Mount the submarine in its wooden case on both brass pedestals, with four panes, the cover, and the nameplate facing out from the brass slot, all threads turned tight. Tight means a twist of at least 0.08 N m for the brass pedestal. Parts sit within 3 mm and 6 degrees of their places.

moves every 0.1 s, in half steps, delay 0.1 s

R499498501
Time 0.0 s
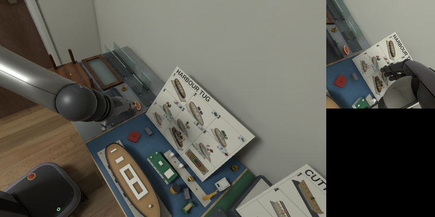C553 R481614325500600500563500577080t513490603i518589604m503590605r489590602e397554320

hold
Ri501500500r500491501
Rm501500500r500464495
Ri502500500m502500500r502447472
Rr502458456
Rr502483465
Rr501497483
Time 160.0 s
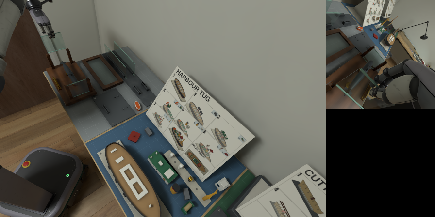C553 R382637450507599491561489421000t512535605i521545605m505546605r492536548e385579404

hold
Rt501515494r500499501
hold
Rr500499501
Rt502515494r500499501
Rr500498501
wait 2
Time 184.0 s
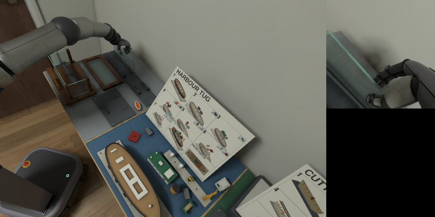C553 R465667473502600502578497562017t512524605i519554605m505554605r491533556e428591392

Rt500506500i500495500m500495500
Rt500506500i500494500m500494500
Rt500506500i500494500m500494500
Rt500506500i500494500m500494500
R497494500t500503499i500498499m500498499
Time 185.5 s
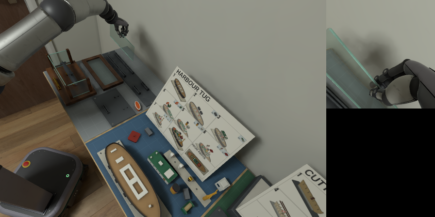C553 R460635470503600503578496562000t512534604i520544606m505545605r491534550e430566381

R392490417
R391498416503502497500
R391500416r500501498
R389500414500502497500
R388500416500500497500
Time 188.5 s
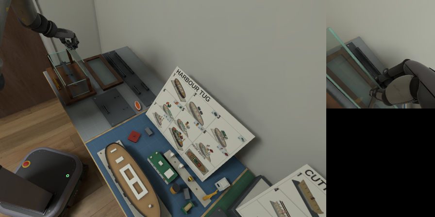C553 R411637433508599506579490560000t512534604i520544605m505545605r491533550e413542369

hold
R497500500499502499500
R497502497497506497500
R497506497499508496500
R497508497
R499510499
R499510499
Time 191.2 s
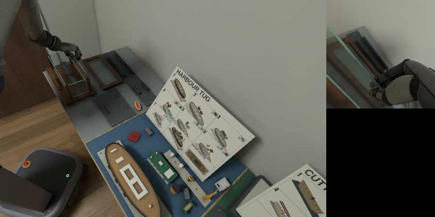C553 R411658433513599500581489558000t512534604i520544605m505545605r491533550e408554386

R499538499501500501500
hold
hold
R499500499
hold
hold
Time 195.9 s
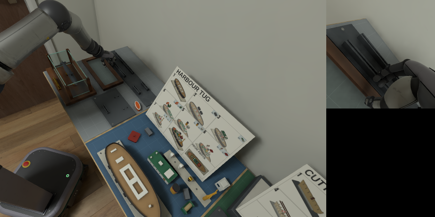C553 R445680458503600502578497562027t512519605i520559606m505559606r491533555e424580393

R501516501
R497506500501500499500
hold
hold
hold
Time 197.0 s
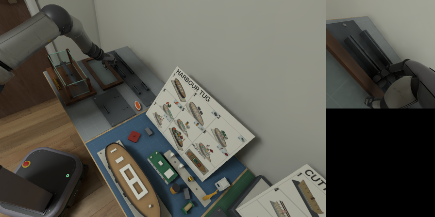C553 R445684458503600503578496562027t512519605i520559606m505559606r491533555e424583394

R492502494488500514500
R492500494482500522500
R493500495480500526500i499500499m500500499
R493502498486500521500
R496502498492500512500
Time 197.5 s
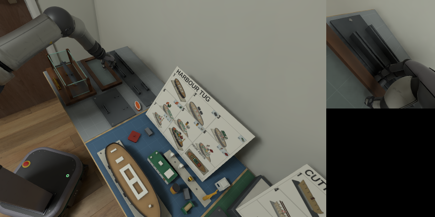C553 R444684457490599492578513561028t512519605i520560605m505560605r491533555e427585392

R496504498496500504500t501500500
R497504497
R497504497
hold
hold
Rt500506500i500497501m500501501
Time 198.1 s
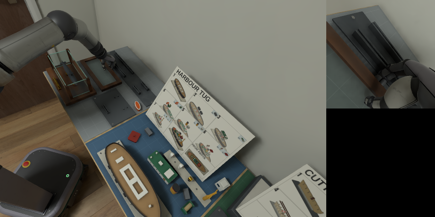C553 R443685457488599490578516561028t513519605i519560605m505560605r491533555e427586392

Ri500501501
hold
Rt500507499
Rt500508499i500500499
Rm500499499
hold
Rt500507499
Rt500507499
Rt500507499i500501500
Rt500507499
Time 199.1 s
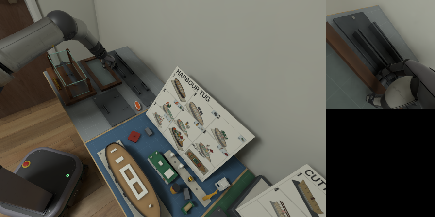C553 R443685456487599490577516561024t512525605i520562605m505561605r491533555e428586392

Rt500507499
Rt500508499
hold
Rt500508499
Rt500509499
Rt500509499
Rt500511498
Rt501513496i500497500m500496499
Rt502521492i500493499m500492498r500501498
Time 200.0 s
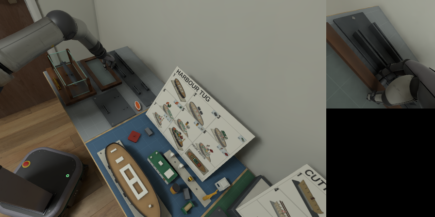C553 R443684456487599490577516561021t512528606i520562605m505561605r491533555e428586392

Rt503526488i499489498m499489496r500500497
Rt503524489
R501498501m499489496r500500498
R501484501i499490498r500500498
R500462500r500500498
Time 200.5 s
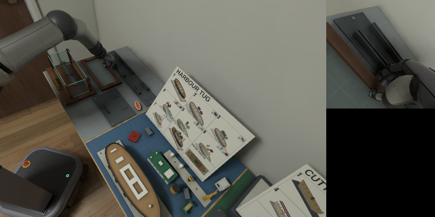C553 R443685456487599490577516561015t512533605i520560605m505560605r491534552e428585391

R497434500r500501498
R497408497
R497388497r500501498
R497378497
R496372498
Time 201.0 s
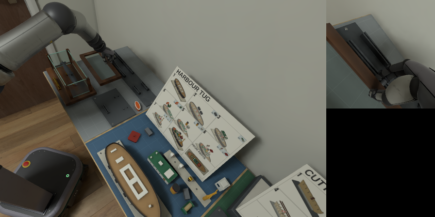C553 R444669457488599490578515561015t513533605i520560605m505560605r491535549e430574385

R481384488r500501499
R458408468497500503500
R429440449496500504500e489438461
R411468435497502506500e480440467
R401488427494502505500
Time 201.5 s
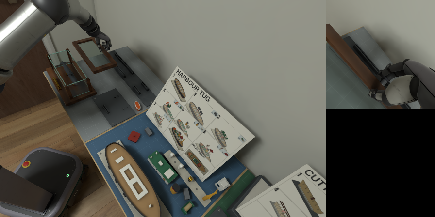C553 R436649451487599490577517561015t513533605i520560605m505560605r491536547e429560377

R399498425494502505500
R402502425494502505500t502522490i499489497m500489497r500500499
R407504428495502507500
R426512443
R452526465
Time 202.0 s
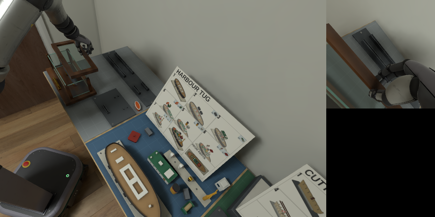C553 R416649436483598487578522559015t512533605i519560605m505560605r491536547e424552373

R477530483
R490522495
R496508498499498501500
hold
R497498497499500501500
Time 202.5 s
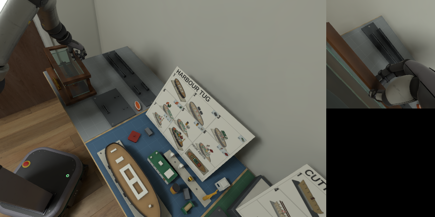C553 R412653433482597486577523559015t512532605i519560605m505560605r491536546e423553375

R497498500
hold
hold
Rt501522490r500498502
hold
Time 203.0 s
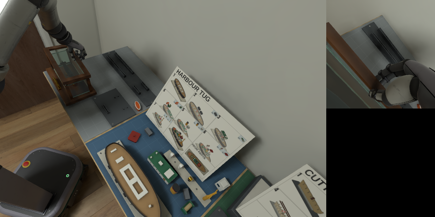C553 R412653433481597486577523559015t512532605i519560605m505560605r491536547e423553375

Rr500498502
Rt502522490r500498502
Ri499490498
Rt503522490r500498502
hold
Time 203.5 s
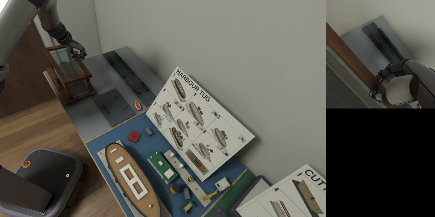C553 R412653433481597486577523559015t511533605i519560605m505560605r491532550e423553375

hold
hold
R497500497
R496504496503500500500
R494508497
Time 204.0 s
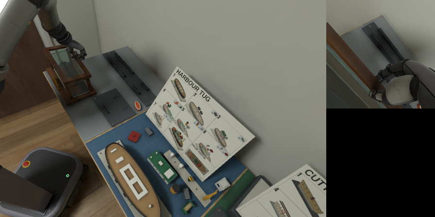C553 R411654433481597486577523559015t512533605i519560605m505560605r491531551e423553375

R496510498
R496510498
R494508497
R493504495
R493502495501500499500
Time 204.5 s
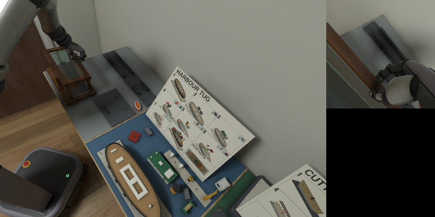C553 R411656433481597487577523559015t512533605i519560605m505560605r491531551e422554376

R493502495502500496500
R494502497503500494500
R494502497503500494500
R496502498506500495500
R497502497504500496500
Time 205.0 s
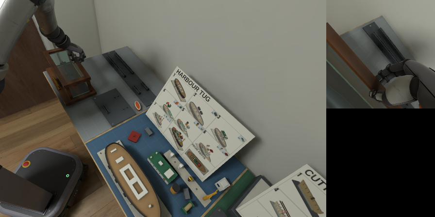C553 R410657432485598489578519560015t512533605i519560605m505560605r491531551e420553377

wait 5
R496500498t501511496i500495499m500494499r500499500
Rt499500500i500499500m500499500r500501500
Rt500499500i500502500m500501500r500501500
Rt500498500i500503500m500503500r500501500
Rt500497500i500504500m500504500r500499500
Rt500489500i500506500m500506500r500500501
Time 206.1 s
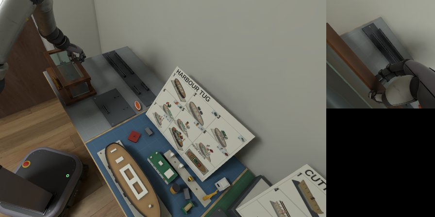C553 R410657432486599491578517560020t512531605i520563605m505563605r491532551e420553378

Rt501484499i500504500r500501503
Rt501487499i500501500m500501500
Rt501495500i500497500m500496500r500502503
Ri500495500m500494500
Ri500495500
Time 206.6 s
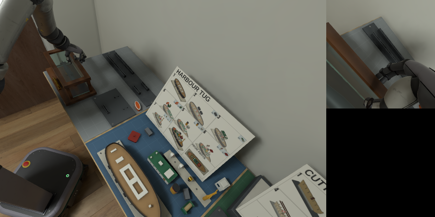C553 R410657432486598490578517560037t512516604i520566605m505565605r491533554e420553378

Rt500501500
R499490499
R499474499m500498500
R497454497i500498500m500498499
R499440496500500497500
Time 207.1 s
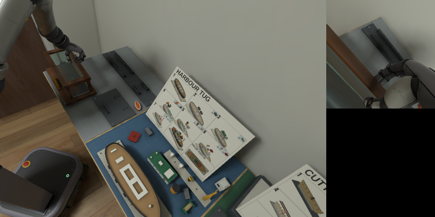C553 R410654432486599490578517560032t513517605i520562605m505562605r491534555e420551376

R502428485503500494500i500499500
R510418472506500489500e493452433
R516410458511500485500i500501500m500501501e490446417
R519404450511500482500
R516412450511500482500
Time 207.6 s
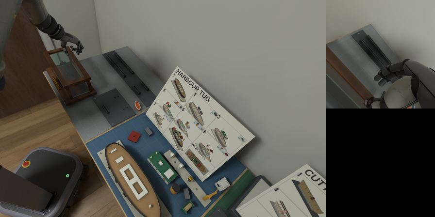C553 R413637426493600496579508561031t513517605i520561605m505562605r491534555e419542361

R515430457508500485500
R510454472506500489500
R505476487
R502490496
hold
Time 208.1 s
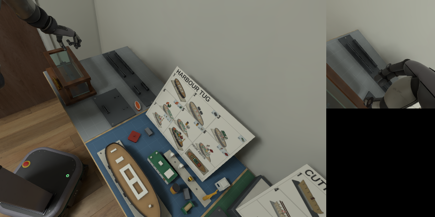C553 R416627421501600500579499561032t513517605i520562605m505562606r491534555e418537350

hold
hold
hold
hold
hold
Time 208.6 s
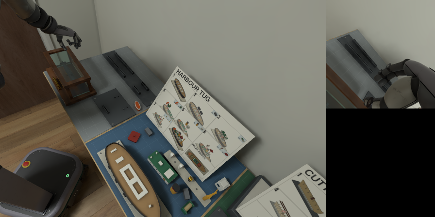C553 R416627420501600500579500561032t513517605i520562605m505562606r491534555e418537350

hold
hold
hold
hold
hold
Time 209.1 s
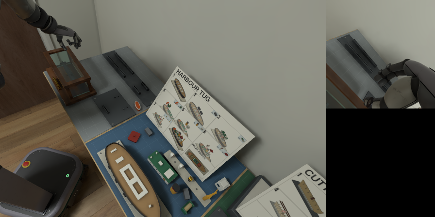C553 R416627421501600500579500561032t513517605i520562605m505562606r491534555e418537350

done
